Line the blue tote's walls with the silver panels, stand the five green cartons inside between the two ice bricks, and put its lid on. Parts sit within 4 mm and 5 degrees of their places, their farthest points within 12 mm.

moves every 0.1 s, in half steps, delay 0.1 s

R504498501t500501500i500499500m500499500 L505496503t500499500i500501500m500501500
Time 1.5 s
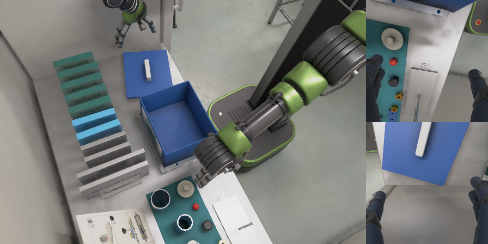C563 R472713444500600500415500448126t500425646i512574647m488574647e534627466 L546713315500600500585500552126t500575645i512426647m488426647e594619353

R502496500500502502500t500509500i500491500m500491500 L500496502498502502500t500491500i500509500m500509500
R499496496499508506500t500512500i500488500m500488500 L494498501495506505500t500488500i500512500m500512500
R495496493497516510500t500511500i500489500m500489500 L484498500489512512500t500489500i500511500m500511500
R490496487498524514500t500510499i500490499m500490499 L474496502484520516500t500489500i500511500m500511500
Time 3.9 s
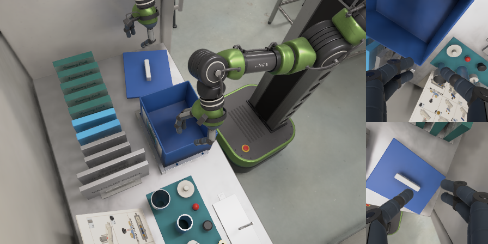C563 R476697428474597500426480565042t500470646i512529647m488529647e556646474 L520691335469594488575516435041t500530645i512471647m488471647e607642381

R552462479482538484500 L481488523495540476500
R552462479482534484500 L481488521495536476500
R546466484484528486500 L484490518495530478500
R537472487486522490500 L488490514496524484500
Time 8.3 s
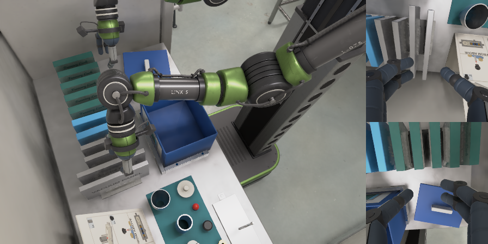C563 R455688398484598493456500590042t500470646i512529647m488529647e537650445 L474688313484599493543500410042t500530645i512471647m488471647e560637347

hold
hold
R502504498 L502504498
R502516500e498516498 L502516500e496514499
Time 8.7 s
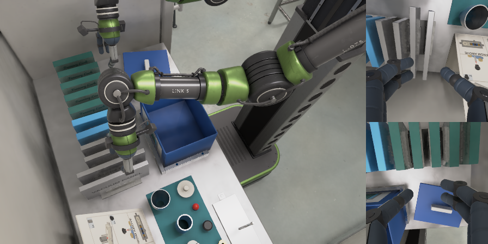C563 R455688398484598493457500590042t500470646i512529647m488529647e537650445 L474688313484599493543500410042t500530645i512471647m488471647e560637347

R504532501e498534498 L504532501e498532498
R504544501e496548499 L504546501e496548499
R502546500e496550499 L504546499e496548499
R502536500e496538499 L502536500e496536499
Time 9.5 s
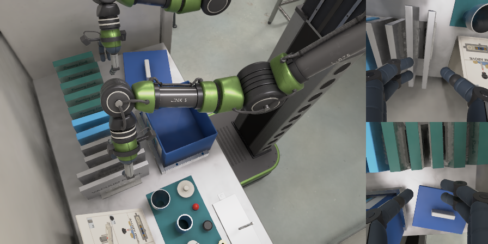C563 R455697398484598493457500590042t500470646i512529647m488529647e537660445 L474697313484599493543500410042t500530645i512471647m488471647e560646347

hold
hold
L495508497t500498500i500502500m500502500
L489518491500500498500t500490500i500505500m500505500
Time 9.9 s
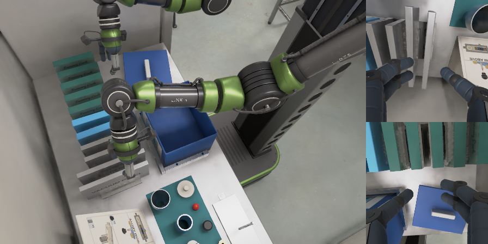C563 R455697398484598493457500590042t500470646i512529647m488529647e537660445 L474697313484599493543500410041t500530645i512471647m488471647e561646347

L478532487501500496500
L472542484t500496500i500505500m500505500
L472540484502500498500t500497500i500505500m500505500
L478532487502500498500i500505500m500505500
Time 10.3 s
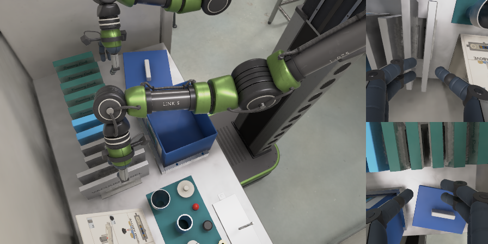C563 R455697398484598493457500590042t500470646i512529647m488529647e537660445 L470703311487599494543500410028t500522645i512477646m488477646e556642346

L489518491t500497500i500501500m500501500
Lt500492498i500505499m500505499
Lt500499500i500502500m500502500
Lt500496499i500505499m500505499
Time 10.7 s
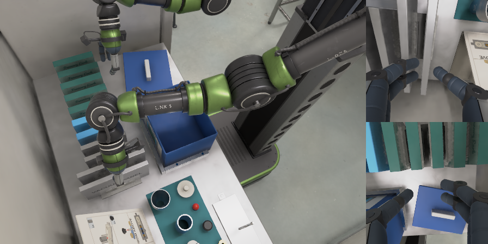C563 R455697398484598493457500590042t500470646i512529647m488529647e537660445 L467707309488599494543500410019t500517644i512481646m488481646e551638344

Lt500504501i500500501m500500501
hold
L502504500
L502512500i500499500m500499500
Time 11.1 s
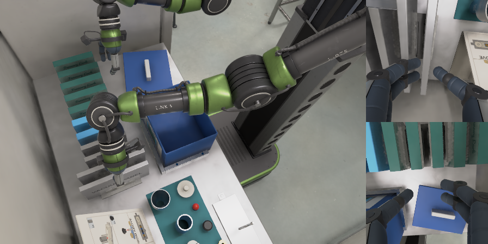C563 R455697398484598493457500590042t500470646i512529647m488529647e537660445 L467707309487599494543500410021t500519645i512482647m488482647e551638344

L504524499500498500500
L504536501
L504540501
L504538501
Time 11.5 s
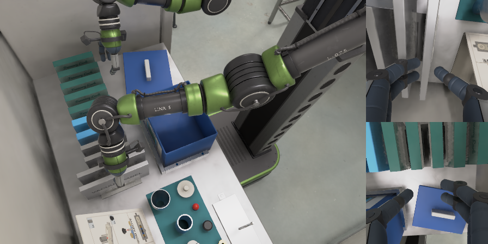C563 R455697398484598493457500590042t500470646i512529647m488529647e537660445 L467711309488599494544500410022t500520645i512481647m488481647e550636344

L504528501t500496500i500505500m500505500
L502518502
Lt500496500i500505500m500505500
Lt500496500i500505500m500505500
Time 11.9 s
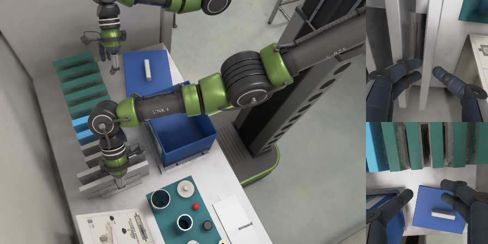C563 R455697398484598493457500590042t500470646i512529647m488529647e537660445 L467716309488599494544500410015t500517645i512485647m488485647e548634344

Lt500496500i500505500m500505500
L504498501t500499499i500502499m500502499
Lt500495498i500504498m500504498
Lt500490495i500507496m500507496
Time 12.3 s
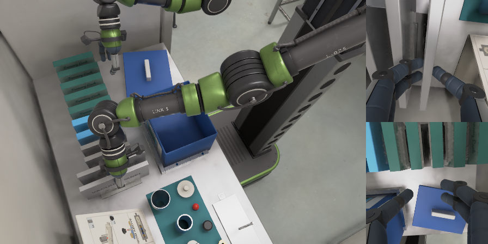C563 R455697398484598493457500590042t500470646i512529647m488529647e537660445 L467716310487599494544500410013t500516646i512487647m488487647e547633344

Lt500488495i500508496m500508496
Li500508497m500508497
L504486499
L504472499
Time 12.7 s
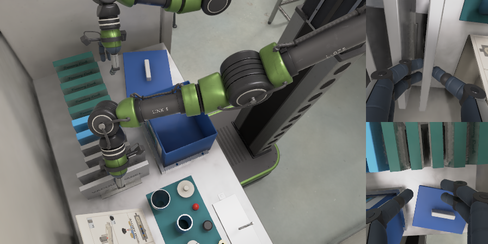C563 R455697398484598493457500590042t500470646i512529647m488529647e537660445 L467717310488599494544500410011t500515644i512487646m488487646e547633344

L504446501m500509497
L506418503500502500500
L509390507500506500500
L516374514500510500500
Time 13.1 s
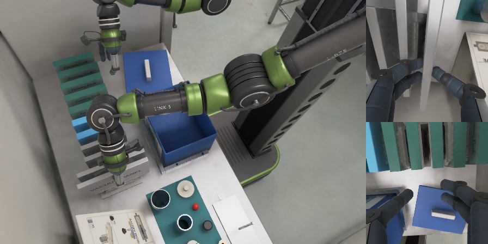C563 R455697398484598493457500590042t500470646i512529647m488529647e537660445 L467707310487599494543500410011t500514644i512487646m488487646e550637345

L521368521500514500500
L526368525500518500500
L531384532500524500500
L538410541500530498500
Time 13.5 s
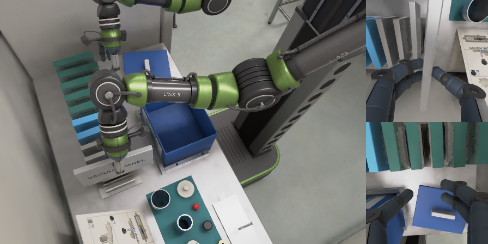C563 R455697398484598493457500590042t500470646i512529647m488529647e537660445 L470686313487599495536500407011t500514644i512487646m488487646e556642346

L545444550500536498500
L552474557500542498500
L555492561500546500500
L557500561500546500500
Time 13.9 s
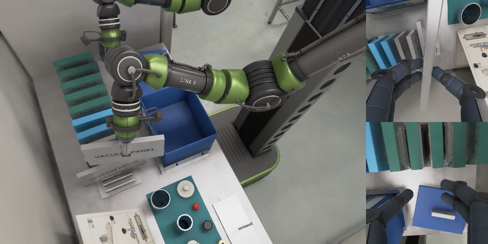C563 R455697398484598493457500590042t500470646i512529647m488529647e537660445 L477677322487599498515500401011t500514644i512487646m488487646e562648350

L557502563500546500500
L557504563502546500500
L557504563502546500500
L557504563502546500500
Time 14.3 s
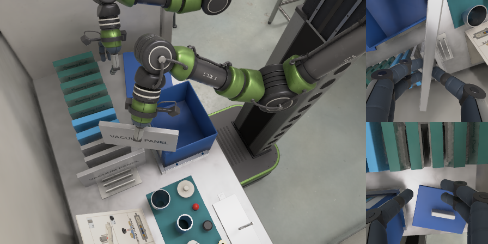C563 R455697398484598493457500590042t500470646i512529647m488529647e537660445 L486677333487599502488500401011t500514644i512487646m488487646e574656354

L557502563500548500500
L557502563500548500500
L555502563500546500500
L555502563502546500500
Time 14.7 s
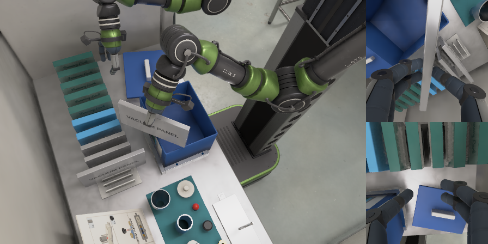C563 R455697398484598493457500590042t500470646i512529647m488529647e537660445 L496678343488599505461500408011t500514644i512487646m488487646e586661357

L555502561502546500500
L552502557502544500500
L547502550500538500500
L536502540500528500500
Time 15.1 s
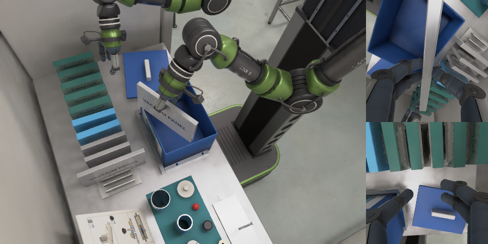C563 R455697398484598493457500590042t500470646i512529647m488529647e537660445 L504679354490599509438501421011t500514644i512487646m488487646e596664358

L524500525500518500500
hold
L506498503502504500500
hold
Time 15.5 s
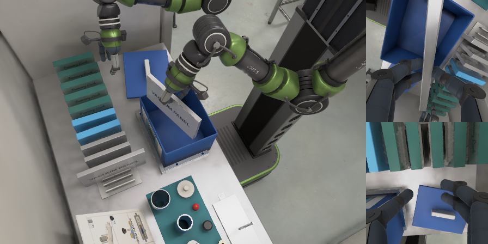C563 R455697398484598493457500590042t500470646i512529647m488529647e537660445 L508679358491599510430500428011t500514644i512487646m488487646e601665358

hold
hold
L502510502500502502500t500491497i500509497
L502528500498504502500
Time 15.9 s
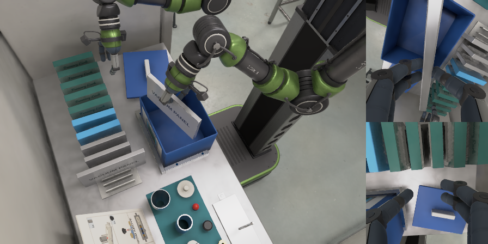C563 R455697398484598493457500590042t500470646i512529647m488529647e537660445 L508679358491599510430501429011t500514644i512487646m488487646e601665358

L500554498497508505500
L499572496495512507500
L495576497493518511500
L493572495492522515500
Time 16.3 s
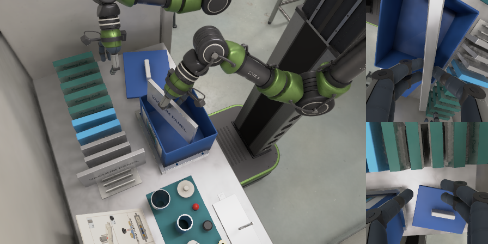C563 R455697398484598493457500590042t500470646i512529647m488529647e537660445 L507688357489599509426498432011t500515645i512488646m488487646e606665358

L491564493488526518500
L489562493488526518500
L489562493486528518500
L489560493488526518500
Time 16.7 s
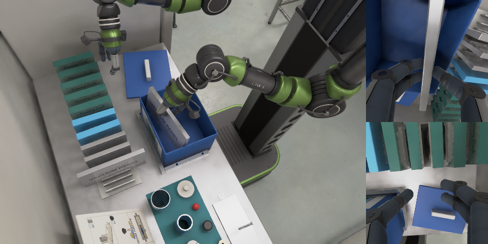C563 R455697398484598493457500590042t500470646i512529647m488529647e537660445 L505700356481598505418487444011t500515645i512488646m488487646e614666357

L489552493490524515500
L491544493491518511500
L489536493495512509500
L489530493497506505500
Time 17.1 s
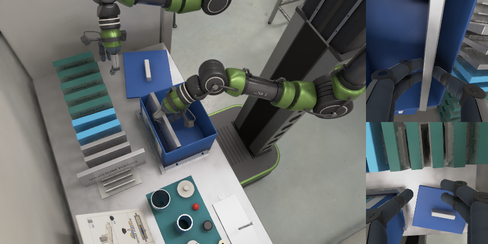C563 R455697398484598493457500590042t500470646i512529647m488529647e537660445 L503709355474597502413477456011t500515645i512488646m488487646e619666357

L491522495
L496514499
hold
L502504502t500492497i500507497m500506497
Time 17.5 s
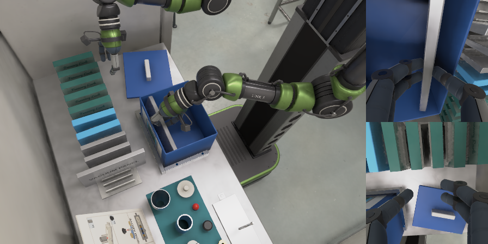C563 R455697398484598493457500590042t500470646i512529647m488529647e537660445 L501713354473596502412476458011t500515645i512488646m488487646e618666357

Lt500497499i500502499m500502499
Lt500501500i500499500m500499500
Lt500502500i500498500m500498500
L502500500t500503500i500498500m500498500
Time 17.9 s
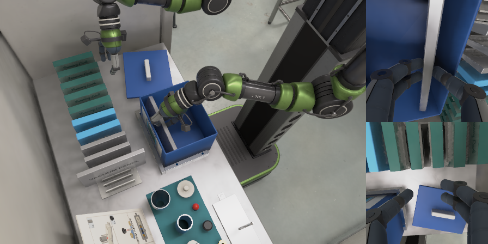C563 R455697398484598493457500590042t500470646i512529647m488529647e537660445 L501714354473596502412476458013t500516645i512486647m488486646e618666357

hold
hold
L502496500499500504500t500499500
L502494500495500509500
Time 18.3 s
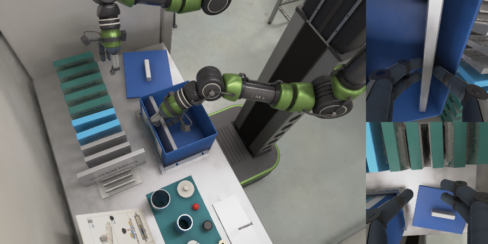C563 R455697398484598493457500590042t500470646i512529647m488529647e537660445 L501714354473596502412476458017t500518645i512485647m488485646e618666357

L502490500492500517500
L502488498489500524500
L502484498486500530500
L500482498484500532500
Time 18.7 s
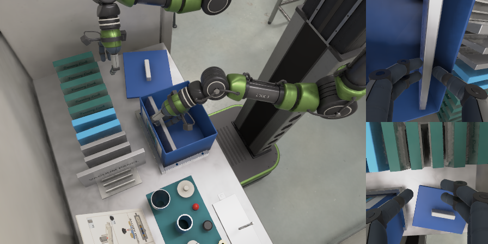C563 R455697398484598493457500590042t500470646i512529647m488529647e537660445 L501712354463593497415466459016t500517645i512485647m488485646e622666357

L498484500486500530500i500498500m500498500
L495486497487500526500t500501500
L489492493491500519500
L483494490494500515500
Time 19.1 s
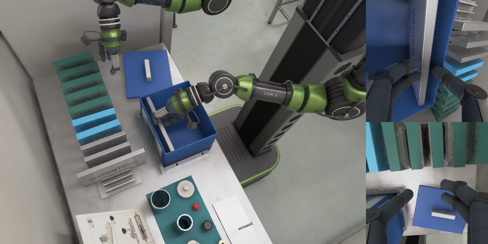C563 R455697398484598493457500590042t500470646i512529647m488529647e537660445 L500709353448585490423449463017t500517645i512483647m488483646e628666356

L485498492
L491498495499500504500
hold
hold
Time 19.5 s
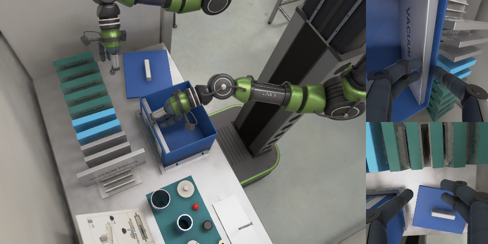C563 R455697398484598493457500590042t500470646i512529647m488529647e537660445 L497709352444582488425444464018t500518645i512483647m488483646e627666356

hold
L502486500
L500472498500498500500
L495452495504490499500t500501501
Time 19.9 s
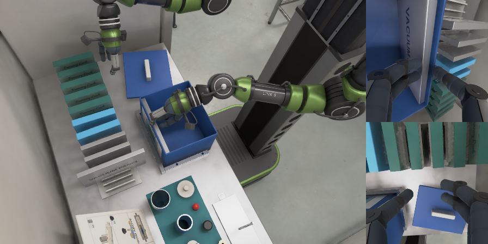C563 R455697398484598493457500590042t500470646i512529647m488529647e537660445 L497708352444582488425444464018t500518645i512483647m488483646e627666356

L488442489508482499500t500502501i500498500m500498500
L481450482512474496500
L476470475514466496500
L472490470516460496500
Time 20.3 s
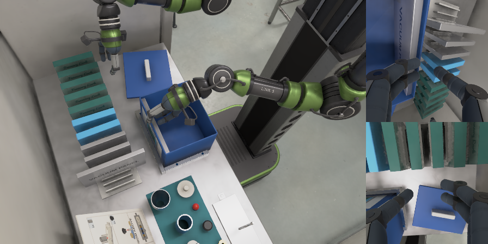C563 R455697398484598493457500590042t500470646i512529647m488529647e537660445 L495701350446583487428446456021t500519646i512482647m488482646e624666356

L469498468518458496500
L467500468518456496500
L467500468517456494500
L467500468517456494500
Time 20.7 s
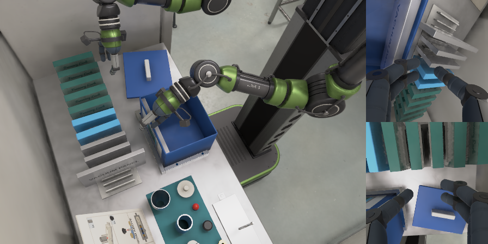C563 R455697398484598493457500590042t500470646i512529647m488529647e537660445 L489700344453586483442454433022t500520646i512481647m488481646e614666357

L467502468517456494500
L469504468518456496500
L469506466518456496500
L469506466518456496500
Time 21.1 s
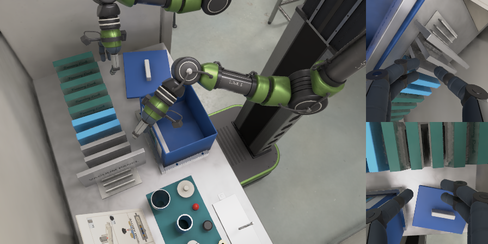C563 R455697398484598493457500590042t500470646i512529647m488529647e537660445 L484701339460590481460464416022t500520646i512481647m488481646e600665358

L467506466517456494500
L467506466519456493500
L467508468519456493500
L469508468520458495500
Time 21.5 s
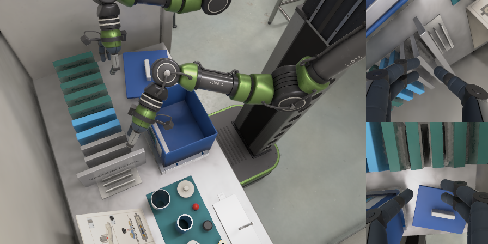C563 R455697398484598493457500590042t500470646i512529647m488529647e537660445 L478702333468593481482475405022t500520646i512481647m488481646e587661358

L469508468518458496500
L469508466518456496500
L469508466517456494500
L469508466517456494500
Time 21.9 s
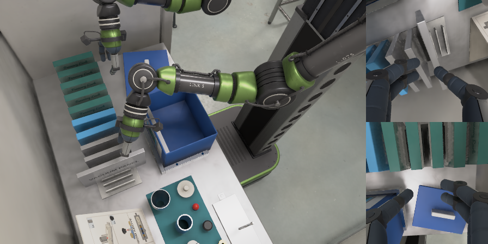C563 R455697398484598493457500590042t500470646i512529647m488529647e537660445 L472704328475596484507486401022t500520646i512481647m488481646e574655356

L469506466518458496500
L469506466518458496500
L474506469518460496500
L478504475514468496500
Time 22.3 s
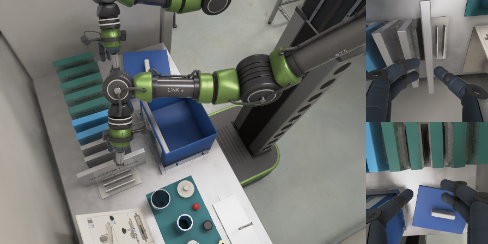C563 R455697398484598493457500590042t500470646i512529647m488529647e537660445 L467706322481598489531495405022t500520646i512481647m488481646e560646353

L485502482510478497500
L494500489506488499500
L499498496502494500500
hold
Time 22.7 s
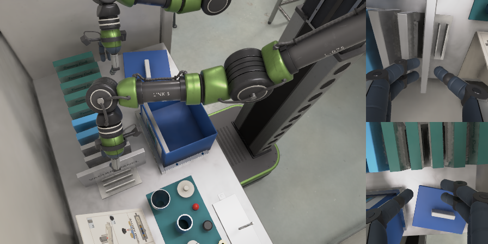C563 R455697398484598493457500590042t500470646i512529647m488529647e537660445 L464707319484598492543500410022t500520646i512481647m488481646e551638349

hold
hold
L502508500
L502518500
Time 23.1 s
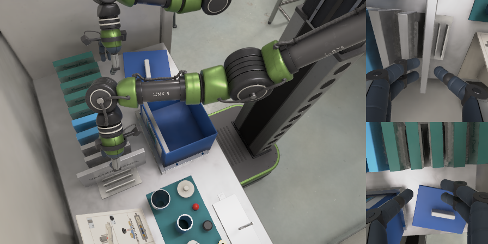C563 R455697398484598493457500590042t500470646i512529647m488529647e537660445 L464707319485598492543500410022t500520646i512481647m488481646e550637349

L502534502
L502540502
L504540501
L504534499t500495500i500504500m500504500
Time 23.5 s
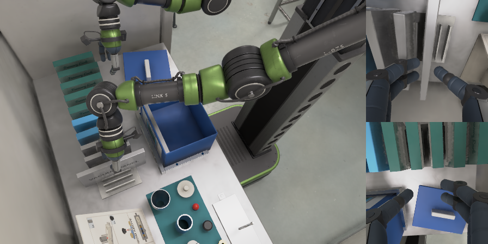C563 R455697398484598493457500590042t500470646i512529647m488529647e537660445 L464712319485598492543499410022t500520646i512481647m488481646e549636349

L502522502t500494500i500505500m500505500
L502512502t500494500i500505500
Lt500494500i500505500m500505500
L504500501500498500500t500499500i500501500m500502500
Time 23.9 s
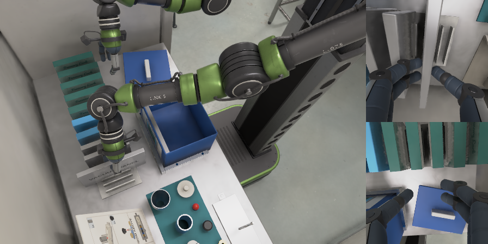C563 R455697398484598493457500590042t500470646i512529647m488529647e537660445 L463716319484598492543500410014t500515646i512485647m488484647e546633349

L504500501t500495498i500503499m500503499
Lt500491495i500507497m500506497
Lt500487494i500509496m500509496
hold
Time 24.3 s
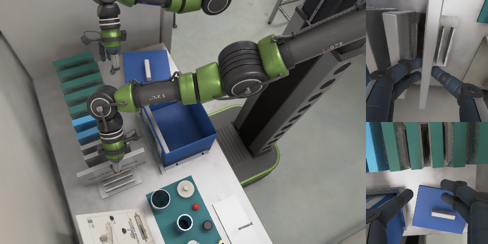C563 R455697398484598493457500590042t500470646i512529647m488529647e537660445 L463716320485598492544499410011t500513645i512486647m488485646e545632349

Li500509497
L506494499
L506480499
L506460499
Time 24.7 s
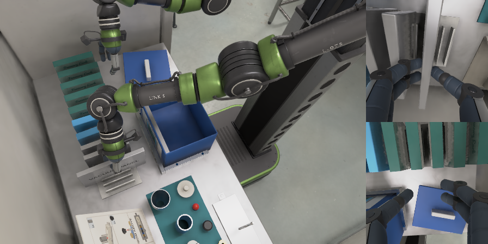C563 R455697398484598493457500590042t500470646i512529647m488529647e537660445 L463716320485599492544500410010t500513645i512486646m488486646e546632349

L504430501500502500500
L509404505500504500500
L515382510500508500500
L524370515500512500500
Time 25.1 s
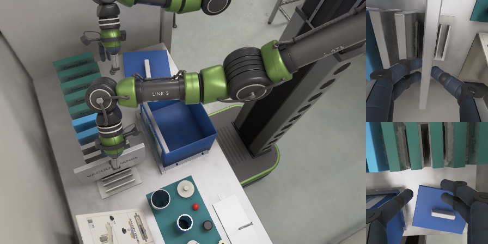C563 R455697398484598493457500590042t500470646i512529647m488529647e537660445 L464705320485598492543500410010t500513645i512486647m488486646e550637350

L531368520500516500500
L535372523500520500500
L544396530500526500500
L554426539500534500500
